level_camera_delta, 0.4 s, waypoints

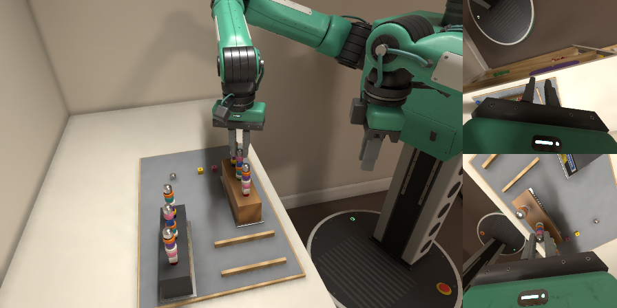R 7 425 620, 0 100 -1, -98 0 21, 17. L 238 347 469, -1 100 0, -22 0 -98, 20. Camera 587, -2 57 82, 100 3 0

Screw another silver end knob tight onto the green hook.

R500499500500599500483 L500500500500500500500
